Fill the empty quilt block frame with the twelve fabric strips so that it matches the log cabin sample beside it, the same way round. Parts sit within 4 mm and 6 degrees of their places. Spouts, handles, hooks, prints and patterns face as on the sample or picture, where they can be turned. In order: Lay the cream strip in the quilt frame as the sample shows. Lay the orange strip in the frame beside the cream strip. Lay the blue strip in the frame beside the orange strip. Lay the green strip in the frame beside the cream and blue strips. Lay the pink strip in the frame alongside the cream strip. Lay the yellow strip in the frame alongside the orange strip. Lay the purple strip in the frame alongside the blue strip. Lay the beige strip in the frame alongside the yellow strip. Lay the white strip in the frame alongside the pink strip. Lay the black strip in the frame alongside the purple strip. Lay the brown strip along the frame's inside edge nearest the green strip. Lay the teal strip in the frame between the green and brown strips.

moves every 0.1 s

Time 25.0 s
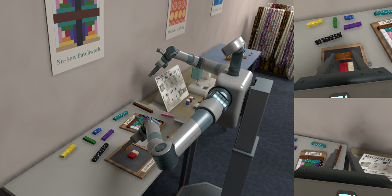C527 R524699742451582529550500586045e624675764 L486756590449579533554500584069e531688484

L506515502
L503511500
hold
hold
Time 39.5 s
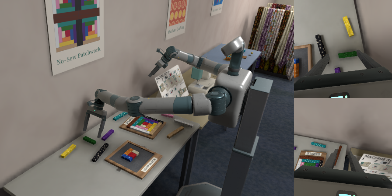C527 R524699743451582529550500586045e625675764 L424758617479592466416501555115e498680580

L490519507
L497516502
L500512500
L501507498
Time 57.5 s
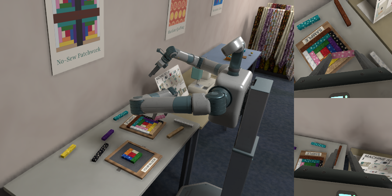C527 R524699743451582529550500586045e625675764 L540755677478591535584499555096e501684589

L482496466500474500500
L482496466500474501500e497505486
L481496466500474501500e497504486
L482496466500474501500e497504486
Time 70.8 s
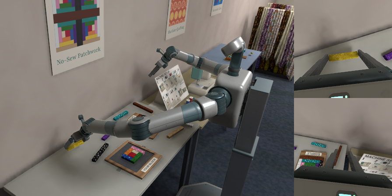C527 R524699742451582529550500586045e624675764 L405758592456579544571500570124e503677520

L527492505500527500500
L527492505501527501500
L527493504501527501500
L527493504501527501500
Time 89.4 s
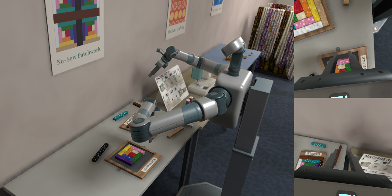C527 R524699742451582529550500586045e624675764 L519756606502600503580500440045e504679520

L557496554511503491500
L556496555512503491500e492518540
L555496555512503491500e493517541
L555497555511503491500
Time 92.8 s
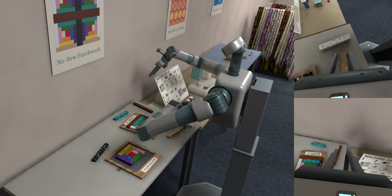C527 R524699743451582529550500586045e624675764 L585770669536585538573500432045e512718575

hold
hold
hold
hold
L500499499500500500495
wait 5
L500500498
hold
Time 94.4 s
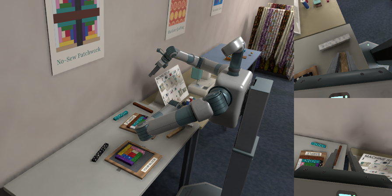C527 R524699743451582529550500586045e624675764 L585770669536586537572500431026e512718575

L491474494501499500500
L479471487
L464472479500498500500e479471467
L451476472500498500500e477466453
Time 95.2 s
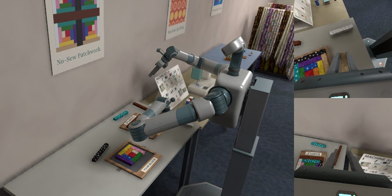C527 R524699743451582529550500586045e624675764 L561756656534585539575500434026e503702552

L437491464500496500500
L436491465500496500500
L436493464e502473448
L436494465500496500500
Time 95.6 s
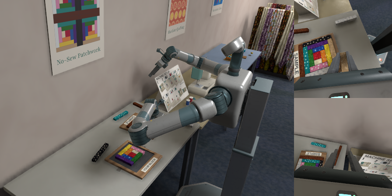C527 R524699742451582529550500586045e624675764 L539753643533585541578500438026e503694533

L436495465500496501500
L436496465500496501500
L437497464500496501500
L437498464499496500500
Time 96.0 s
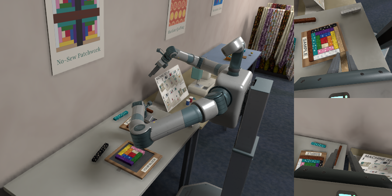C527 R524699742451582529550500586045e624675764 L519753632531585543581500441026e506688520

L436500464499496500500
L437501465500497500500
L439504466500497501500
L444506469500497501500
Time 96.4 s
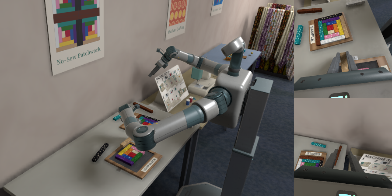C527 R524699742451582529550500586045e624675764 L499753620530585544583500444026e509685512

L454510474
L465513480e500500500
L479516488
L490517493
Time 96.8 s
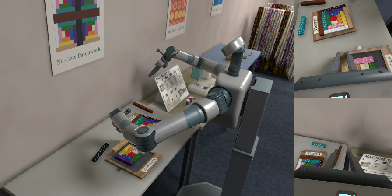C527 R524699742451582529550500586045e624675764 L488758614529585544584500445026e510685511

L497514498
L500510499
L501505500
hold
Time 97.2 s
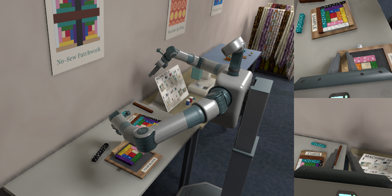C527 R524699742451582529550500586045e624675764 L487761614529585544584500445026e510686511

hold
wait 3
L502499501
hold
hold
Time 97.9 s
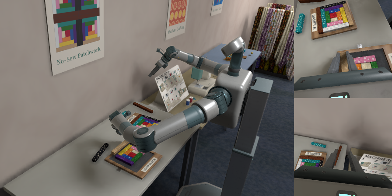C527 R524699742451582529550500586045e624675764 L488761614529585544584500445026e510687511

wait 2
L501501501
L501503501
L501506501
L501508500
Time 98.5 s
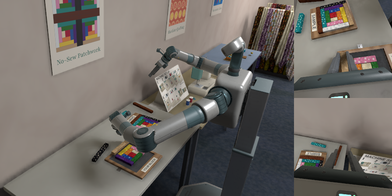C527 R524699742451582529550500586045e624675764 L488762614529585544584500445026e509687512

L502509500
L502509499
L502509499
L502508499
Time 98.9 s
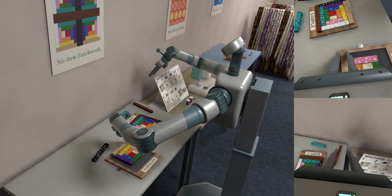C527 R524699742451582529550500586045e624675764 L488765614529585544584500445026e510688512

L502506500
L502504501
hold
hold
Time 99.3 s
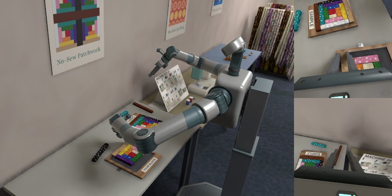C527 R524699742451582529550500586045e624675764 L488767614529585544584500445026e510689512

hold
hold
L502499502500500500510
L502499502500500500508
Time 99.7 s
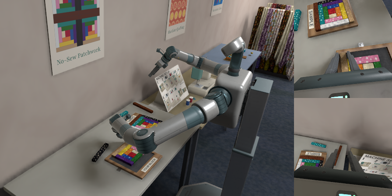C527 R524699742451582529550500586045e624675764 L488768614528586543584500445036e510689512

hold
hold
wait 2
L501490499
L503482501500499500500
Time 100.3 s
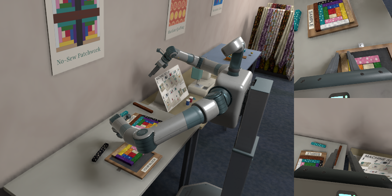C527 R524699742451582529550500586045e624675764 L488767614528586543584500445034e510689513

L513476507499497500500
L526476514498493501511
L541479522496487502500
L550482528495482503500
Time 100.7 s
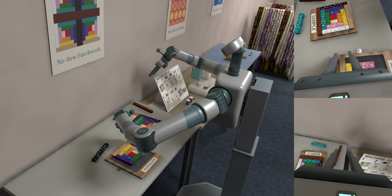C527 R524699742451582529550500586045e624675764 L494761618525587543587499451045e510686511

L555485531494478503500
L557489532493476503500
L556491531493475502500
L554492531493475502500
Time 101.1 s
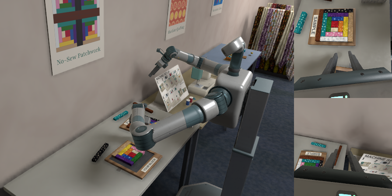C527 R524699742451582529550500586045e624675764 L511757628512591541596500473045e507687516

L553494531493475501500e485514552
L552495531493475501500e486518562
L551496532492475500500
L550496533492475500500
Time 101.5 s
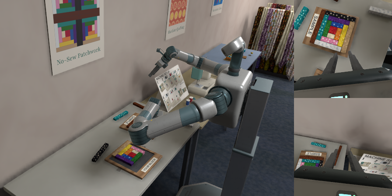C527 R524699742451582529550500586045e624675764 L525756637501593536600500496045e503692533

L551497533492475499500
L553497532492475499500
L556498530492475498500
L559498527493475498500e516522591
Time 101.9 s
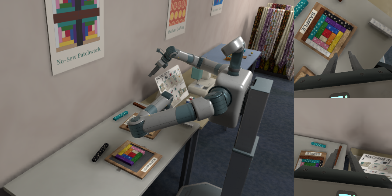C527 R524699743451582529550500586045e624675764 L543755649494597525596499527045e502701561

L560498524493475497500e518512588
L561499522493476497500e517495587
L561499522493476496500e516478586
L560500522493476496500e521474584
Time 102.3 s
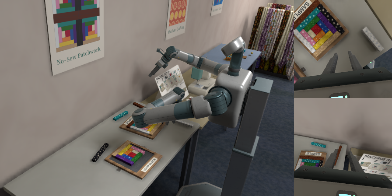C527 R524699743451582529550500586045e624675764 L562755657491598516586499551045e507702589

L560501524493475495500e525474579
L561502526493475495500e532487572
L562503528494475494500e537490567
L564504529495476494500e540495561
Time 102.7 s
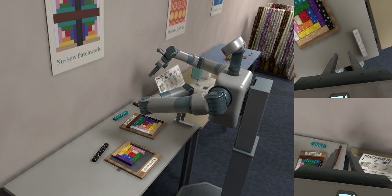C527 R524699743451582529550500586045e624675764 L580756666494600506569500572045e516696614

L562506529496478494500e542502552
L559508528497480494500
L549511524498486496500
L539514518499491497500
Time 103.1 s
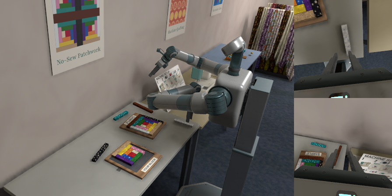C527 R524699743451582529550500586045e624675764 L599758676499600501551500586045e529698630

L524516511
L512517505
L504513501
L501510499
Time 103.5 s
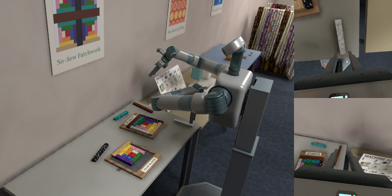C527 R524699743451582529550500586045e624675764 L605763679500600500548500588045e534701633

hold
hold
hold
hold
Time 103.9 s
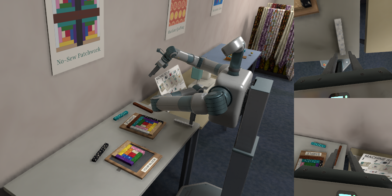C527 R524699743451582529550500586045e624675764 L605765679500600500548500588045e534702632

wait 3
L500499498
hold
hold
L500506498
L500512498
L500516497
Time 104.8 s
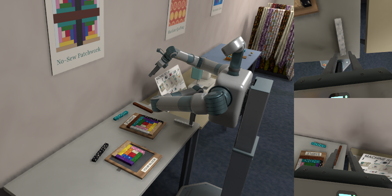C527 R524699743451582529550500586045e624675764 L604767678500600500548500588045e534703632

L500516498
L501512498
L501508498
L501504499
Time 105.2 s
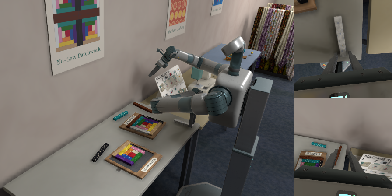C527 R524699743451582529550500586045e624675764 L604771678500600500548500588045e534706631

hold
hold
L500499499500500500478
hold
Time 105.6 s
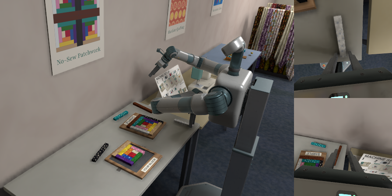C527 R524699743451582529550500586045e624675764 L604772678500600500548500588040e534706630

hold
L500499499500500501495
hold
L501499499500500500495
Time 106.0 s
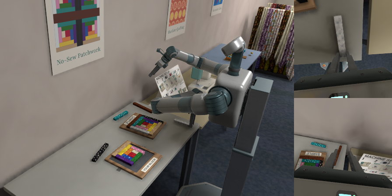C527 R524699743451582529550500586045e624675764 L604772678500600500548500588026e535706631

L501499499500500500500
hold
hold
L500491498
L499483497
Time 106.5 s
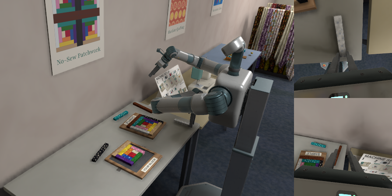C527 R524699743451582529550500586045e624675764 L604771678500600500548500588026e535706631

L492474490
L482471481
L469473468
L459477458500501500500
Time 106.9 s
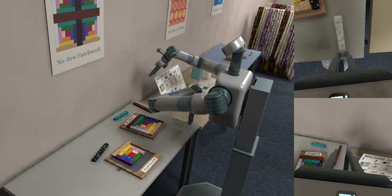C527 R524699743451582529550500586045e624675764 L599762672500600500548500588026e529702628

L453482451
L449485449e452484446
L447487449499501500500
L446489450
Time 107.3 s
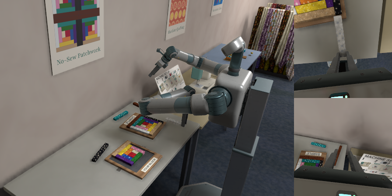C527 R524699743451582529550500586045e624675764 L585758658500600501549499587026e515697612

L442490455499501500500
L440492459499501501500
L436493463
L435494464500502501500e472477424
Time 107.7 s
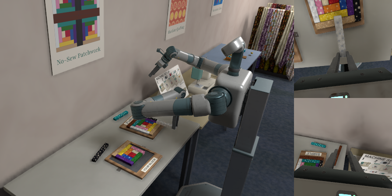C527 R524699743451582529550500586045e624675764 L564755644500600500550500586026e503692589

L436495463
L437496461
L439497458500501500500
L442498454
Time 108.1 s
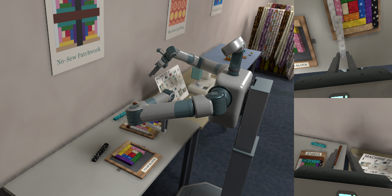C527 R524699743451582529550500586045e625675764 L544754631500600500552500586026e497686564

L445498450e499481419
L449499447500501501500e504481420
L454500443
L459502440
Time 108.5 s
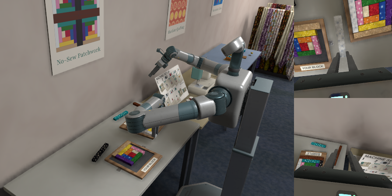C527 R524699743451582529550500586045e625675764 L530754617500600500552500585026e498680538

L466504439
L474506440499501500500
L484510449
L493513459
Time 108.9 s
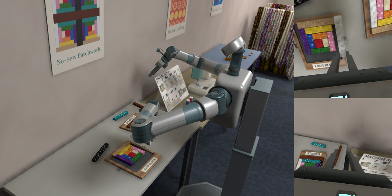C527 R524699742451582529550500586045e625675764 L520757596500600500553500585026e505677515

L499516474
L502516486e506504489
L501514495500500501500e501502498
L501510499e499501501
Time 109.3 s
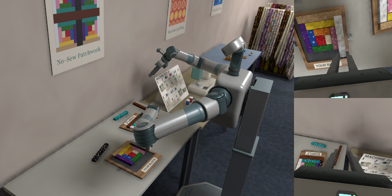C527 R524699742451582529550500586045e624675764 L521761591500600500553500585026e509678509

Le499501502
L501502500
hold
hold
hold
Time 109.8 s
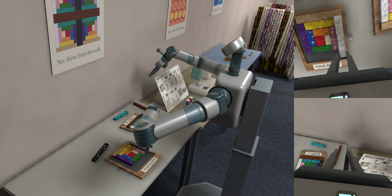C527 R524699742451582529550500586045e624675764 L520763591500600500553500585026e509678509

hold
hold
hold
L502499501
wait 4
L501501500
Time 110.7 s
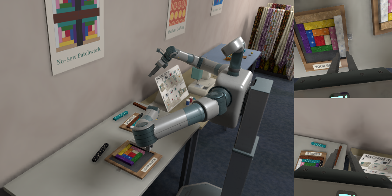C527 R524699742451582529550500586045e624675764 L521763592500600500553500585026e508678510

L501503501501500499500
L501506501
L501508500
L500509499500500500500
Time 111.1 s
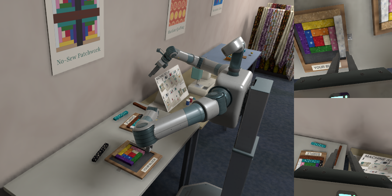C527 R524699742451582529550500586045e624675764 L521764592501600500553499585026e509679509

L500509498
L500509499
L500508499
L501507500
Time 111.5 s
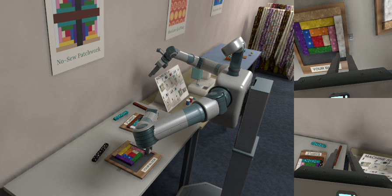C527 R524699742451582529550500586045e624675764 L520768592501600500553500585026e509680510

L500505501
hold
hold
hold
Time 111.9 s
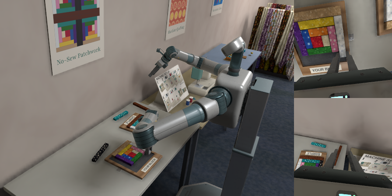C527 R524699742451582529550500586045e624675764 L520769592500600500553500585026e509681510

hold
L502499500500500500510
L502499500500500500507
L501499500
hold
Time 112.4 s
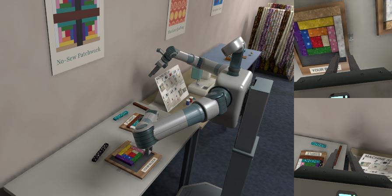C527 R524699742451582529550500586045e624675764 L520769592500600500553500585033e509681510

hold
hold
L501491500
L499483500
L492475502501496501500
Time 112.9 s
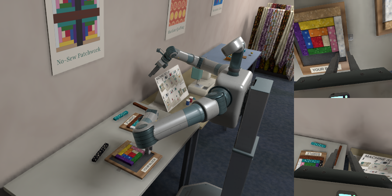C527 R524699742451582529550500586045e624675764 L520768592500600500553500585033e509681510

L483474505501491501511
L475477507501484502500
L470481509501479502500
L468486509501476503500
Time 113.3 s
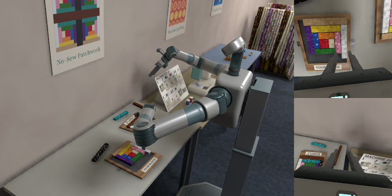C527 R524699742451582529550500586045e624675764 L513760594499600501541500591044e508677510

L468489509501475503500e495494508
L468491509501474503500
L469492509501474503500
L469493508500474503500
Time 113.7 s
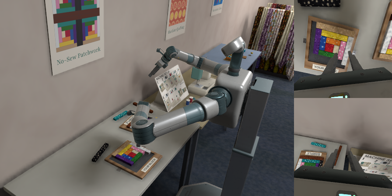C527 R524699742451582529550500586045e624675764 L504758596496600501518499598044e507676512

L469494508500475503500
L469495508500475504500
L469495508500475504500
L469496508500474504500
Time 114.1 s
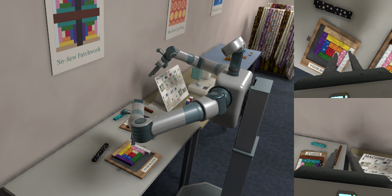C527 R524699742451582529550500586045e624675764 L493756599492600499487500599044e505676515

L469496507499474503500
L470497508499474503500
L470497507499475503500e492499521
L470498507499475504500
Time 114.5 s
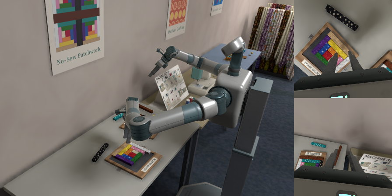C527 R524699742451582529550500586045e624675764 L484755601491599496463500593044e503677520

L470498507499475504500
L470499507498475503500
L470499508498474503500
L469500508498474503500
